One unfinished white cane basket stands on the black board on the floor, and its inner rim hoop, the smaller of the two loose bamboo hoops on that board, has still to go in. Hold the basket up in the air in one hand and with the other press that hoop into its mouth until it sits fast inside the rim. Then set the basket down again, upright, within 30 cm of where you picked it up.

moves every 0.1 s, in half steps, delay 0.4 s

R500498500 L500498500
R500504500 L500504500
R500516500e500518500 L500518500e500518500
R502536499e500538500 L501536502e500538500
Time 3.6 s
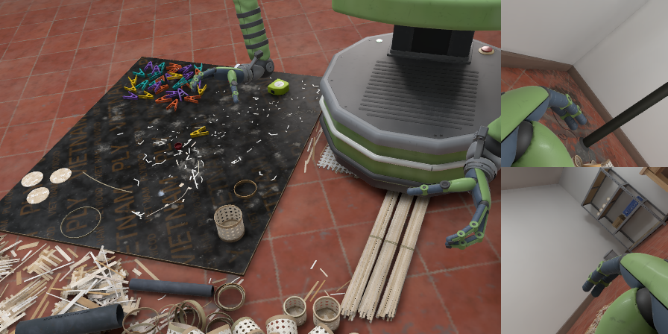C544 R451703548476503403408468522118t515472641i523610644m506610644e480623619 L573689402406515468467495594118t515527641i523390644m506390644e652599423

R502552499e502554499 L503552501e500554500
R500558500e503560497 L502558499e501558502
R500554500e501554497 L500554500e499556503
R500550500e499552498 L500550500e500552500
R501544502e499546503 L501544502e499546498
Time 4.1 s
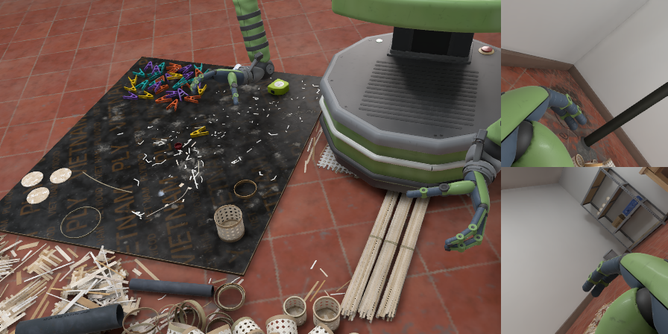C544 R451706548476503403408468522118t515472641i523610644m506610644e480626619 L573692402406515468467495594118t515527641i523390644m506390644e652602423

R501532502e496534506 L500532500e501534497
hold
R500502500 L500502500
hold
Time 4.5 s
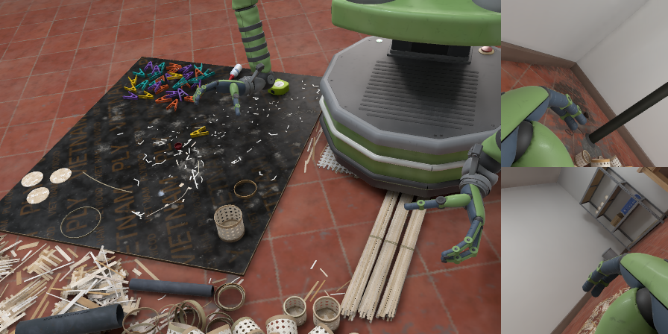C544 R451716548476503403408468522118t515472641i523610644m506610644e480636619 L573702402406515468467495594118t515527641i523390644m506390644e652612423

hold
hold
hold
R503500497507496501500t500504502i500496500m500496500
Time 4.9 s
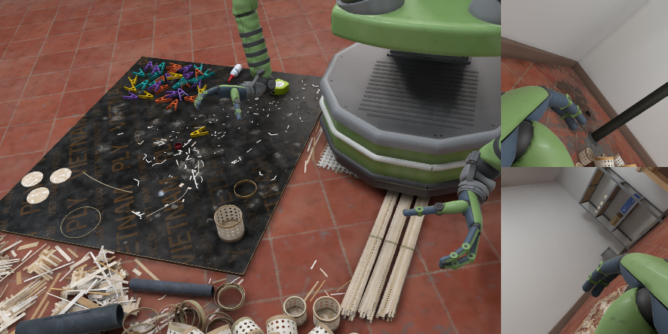C544 R451720548476503403408468522118t515472641i523610644m506610644e480640619 L573706402406515468467495594118t515527641i523390644m506390644e652616423

R503502492517490504500t500509502i500490500m500490500
R504504488526486507500t500510502i500488500m500488500
R505506485533482506500t500508503i500488500m500488500
R507506484535480507500t500509501i500488500m500488500
R506506483538480509500t500509499i500488500m500488500
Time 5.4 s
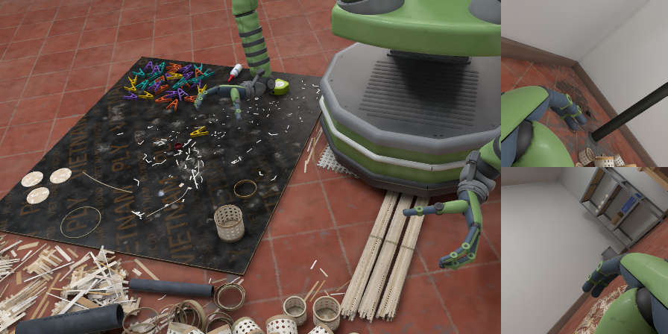C544 R451721548477505403408467520118t515475642i523607644m506608644e479640619 L573706402406515468467495594118t515527641i523390644m506390644e652617423

R506506483538480509500t500505498i500488500m500488500
R507506480538478509500t500504499i500488500m500488500
R507506480537478507500t500508499i500488500m500488500
R507506480538478509500t500510500i500488500m500488500
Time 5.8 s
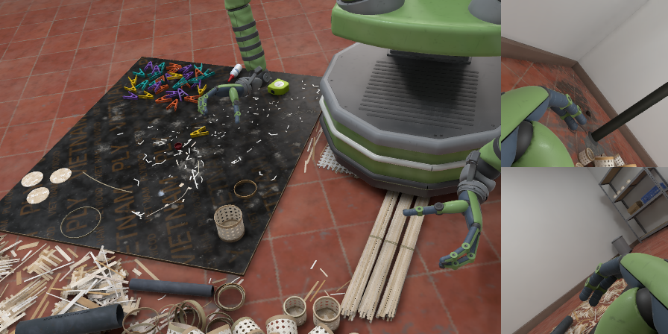C544 R452723545487524404408461503088t515488645i523591644m506591644e474633617 L573706402406515468467495594118t515527641i523390644m506390644e652617423

R507506480538480509500t500508501i500488500m500488500
R506506478538480509500t500510501i500488500m500488500
R506506478537480507500t500511502i500495500m500494500
R508506477537478507500t500512501i500495500m500495500
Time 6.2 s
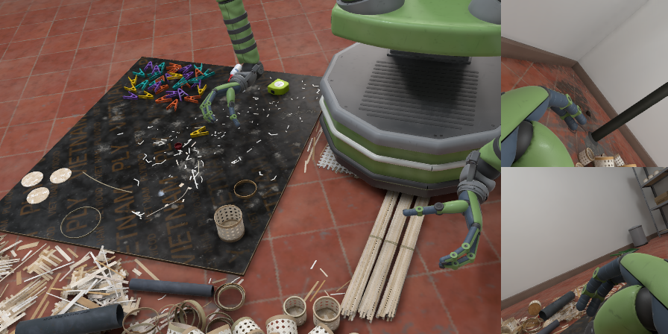C544 R454726542497545411411458482066t515494644i523575644m506575644e468624612 L573706402406515468467495594118t515527641i523390644m506390644e652617423

R508508477537478507500t500512501m500496500
R508508477538480509500t500511500i500497500m500497500
R507508476538480509500t500503500i500497499m500498499
R509508475540480508500t500514501i499490497m500495498
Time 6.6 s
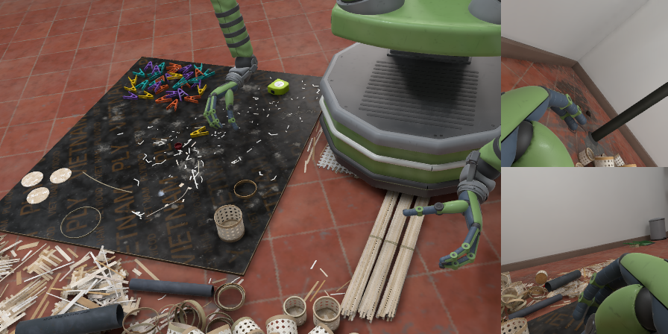C544 R456728539504565424416461462041t515507646i523563644m506563644e463614605 L573706402406515468467495594118t515527641i523390644m506390644e652617423

R509508475540478508500t500504500i500501500m501500500
R509508475538478509500t500509500i499498499m500499500
R509510475538478509500t500498499i500505501m500503501
R509510475537480507500
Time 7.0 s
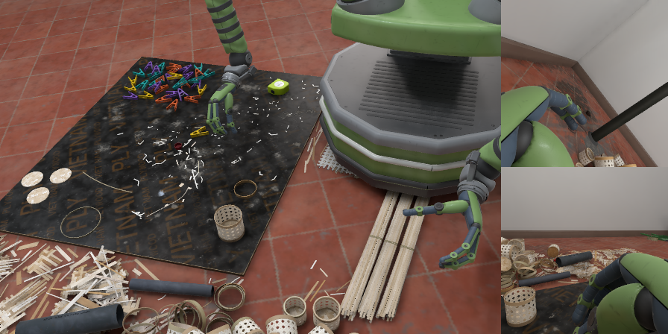C544 R457731536509581442424468443026t515518647i523558643m506559643e458605596 L573706402406515468467495594118t515527641i523390644m506390644e652617423

R511510474537480507500
R511510474538480509500
R511512474538480509500
R511512474538480509500
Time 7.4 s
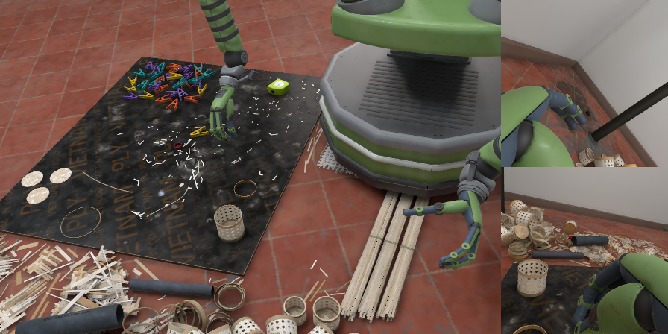C544 R459734532511593464435480427018t515525647i522557643m506559643e455597584 L573706402406515468467495594118t515527641i523390644m506390644e652617423

R514516471537480507500
R517522467537480507500
R520534458528484506500
R526546451519490503500
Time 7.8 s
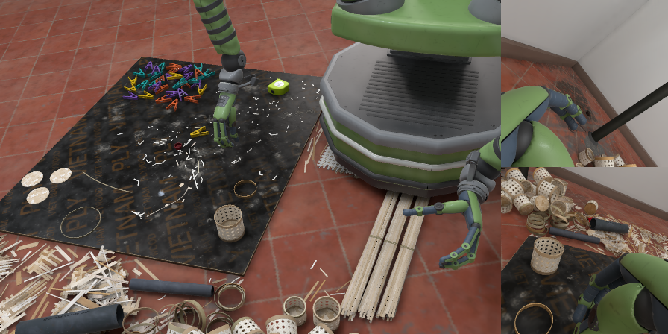C544 R461736529510599487445495417021t515524647i523559643m506560644e454591569 L573706402406515468467495594118t515527641i523390644m506390644e652617423

R526550453
R524544458
R513528473501500502500
hold
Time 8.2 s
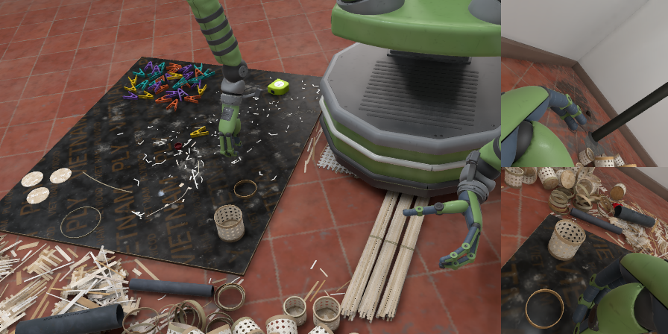C544 R464742524506599508454510412021t515524647i523559643m506560644e455590550 L573706402406515468467495594118t515527641i523390644m506390644e652616423

hold
hold
hold
hold
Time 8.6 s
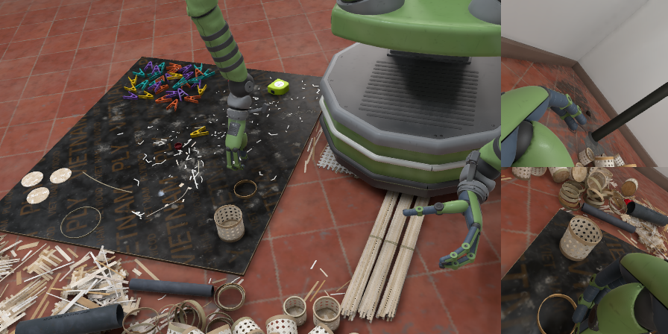C544 R468749517506599511455512412021t515524647i523559643m506560644e456597540 L573706402406515468467495594118t515527641i523390644m506390644e652616423

hold
R501496502
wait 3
R509524494
R515550490
R519570488
R515570490
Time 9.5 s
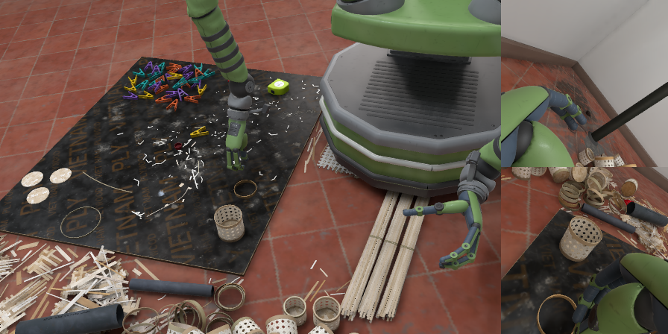C544 R468749517505599511455512412021t515524647i523559643m506560644e457597539 L573706402406515468467495594118t515527641i523390644m506390644e652616423

R510560494
R506546498
R502526499
hold
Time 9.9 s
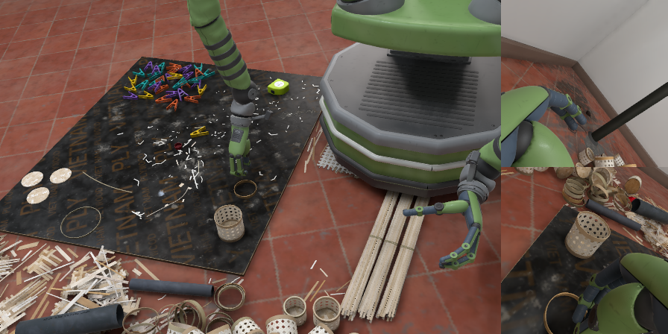C544 R469756516506599511455512412021t515524647i523559643m506560644e457605537 L573706402406515468467495594118t515527641i523390644m506390644e652616423

hold
hold
R500500500
R501502502
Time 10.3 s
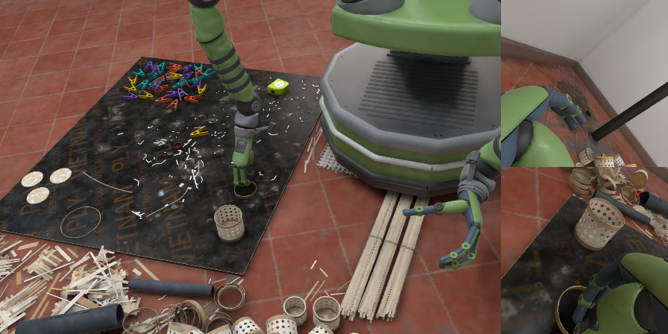C544 R471765515506599511455512412021t515524647i523559643m506560644e458614536 L573706402406515468467495594118t515527641i523390644m506390644e652616423

R503506501
R503508501
R500510500
R500510500
R500510500
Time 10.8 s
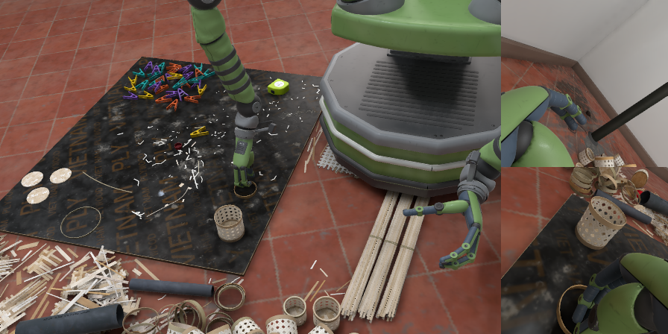C544 R471766515505599511455512412021t515524647i523559643m506560644e458615536 L573706402406515468467495594118t515527641i523390644m506390644e652616423

R502510499
R500510500
R500498500i501501501
hold
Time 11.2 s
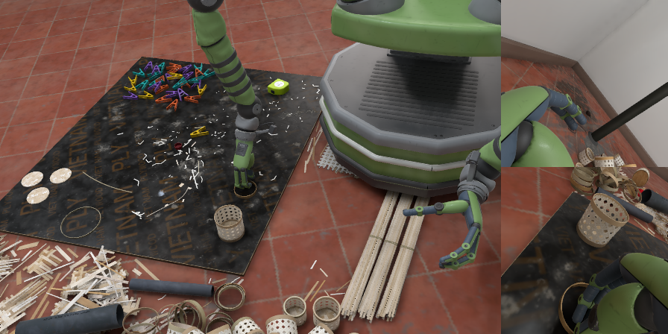C544 R471768515505599511455512412021t515524647i523559643m506560644e459617536 L573706402406515468467495594118t515527641i523390644m506390644e652616423

hold
Ri500502501
hold
hold
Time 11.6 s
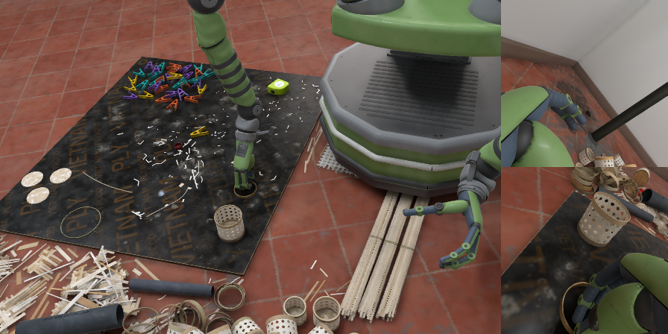C544 R471768515505599511455512412020t515524647i523558643m506559643e459618536 L573706402406515468467495594118t515527641i523390644m506390644e652616423

Rt500502500i500500501m500499500
Rt500505499i500496500m500495500
Rt500505500i500495500
Rt499505500i500495500m500495500
Rt499505499i500495500m500495500
Ri500495500m500495500
Rt500504499i500495500m500495500
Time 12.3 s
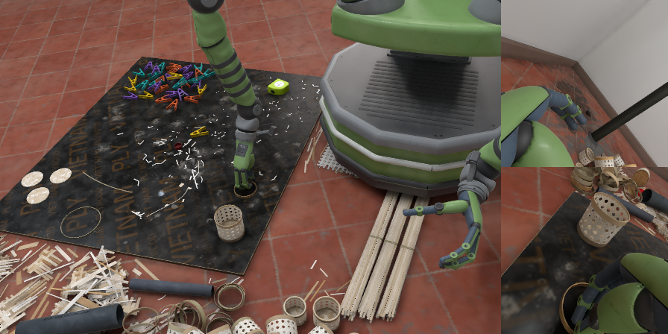C544 R471768515505599511455512411013t516528646i523556644m506557644e459617536 L573706402406515468467495594118t515527641i523390644m506390644e652616423

R500496500t500501500i500499500m500499500
R500484500t500504500i499498499m500499499
R500468500t501508499i499496497m500498498
R503444497500498500500t501511499i499495497m500497498
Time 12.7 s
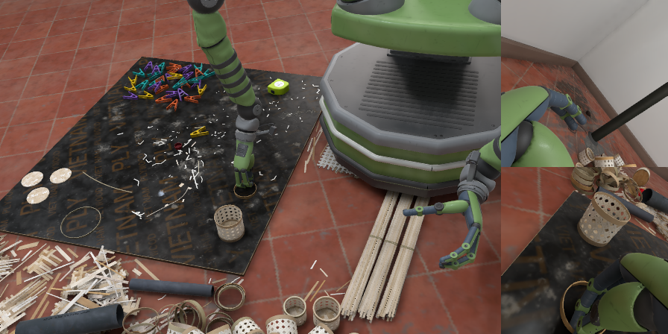C544 R471768515505599511455512412002t515534646i523550644m506551644e459617536 L573706402406515468467495594118t515527641i523390644m506390644e652616423

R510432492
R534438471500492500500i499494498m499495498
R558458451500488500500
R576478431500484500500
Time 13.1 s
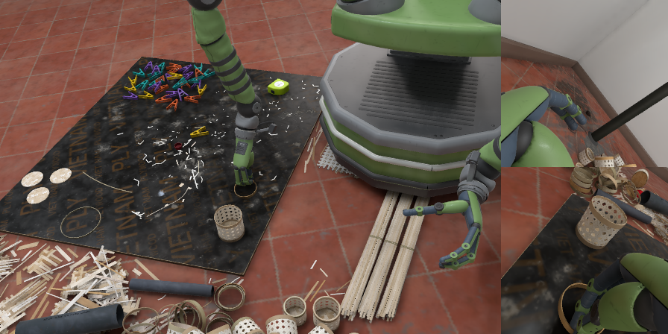C544 R471765515505599511455512412000t515535646i523550643m506551644e459615536 L573706402406515468467495594118t515527641i523390644m506390644e652616423

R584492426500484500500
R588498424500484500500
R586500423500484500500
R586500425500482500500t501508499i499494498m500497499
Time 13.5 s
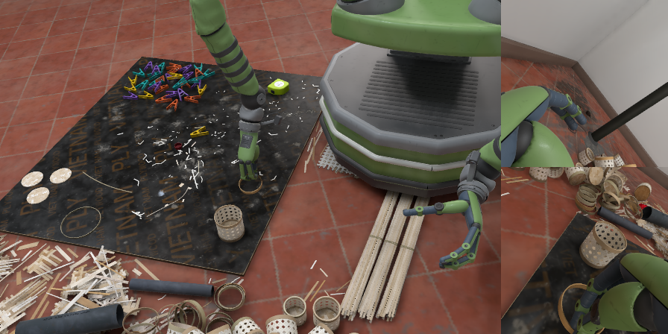C544 R478755509505599511460512409000t515535646i523550644m506551644e459606531 L573706402406515468467495594118t515527641i523390644m506390644e652617423

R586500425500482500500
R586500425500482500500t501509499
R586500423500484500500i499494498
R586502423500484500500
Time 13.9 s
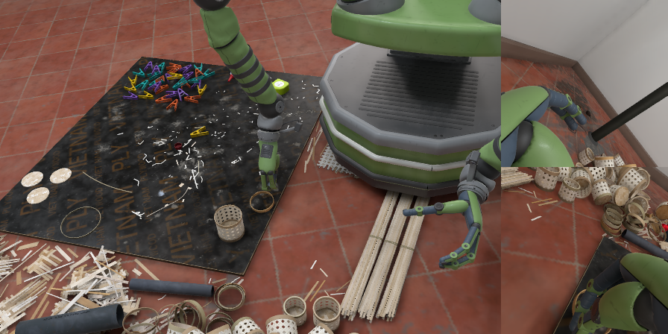C544 R493755496504599512469512406000t515539645i523548643m506548643e466607517 L573706402406515468467495594118t515527641i523390644m506390644e652616423

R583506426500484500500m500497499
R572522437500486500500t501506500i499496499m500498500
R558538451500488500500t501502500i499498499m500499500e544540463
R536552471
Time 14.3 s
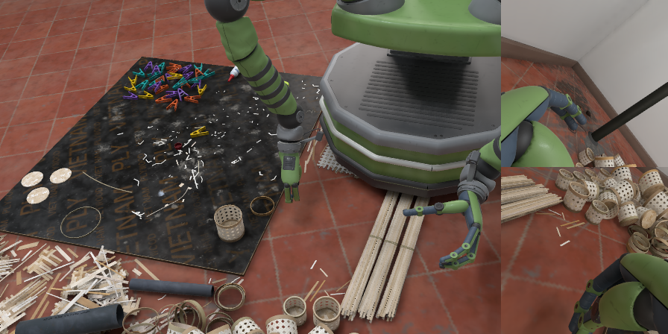C544 R508756482502599512479512403000t515539645i523547643m506547643e475608502 L573706402406515468467495594118t515527641i523390644m506390644e652616423

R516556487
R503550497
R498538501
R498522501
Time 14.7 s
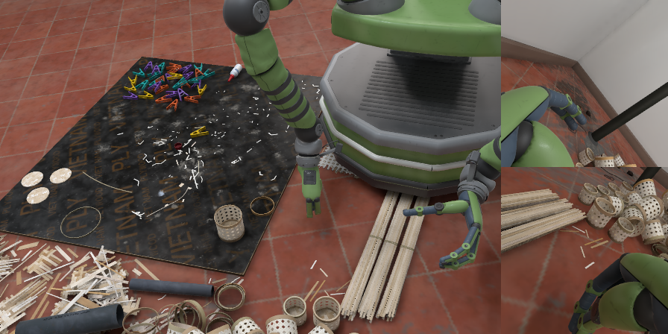C544 R520760472501599513488513402000t515538646i523547644m506547643e486612492 L573706402406515468467495594118t515527641i523390644m506390644e652616423

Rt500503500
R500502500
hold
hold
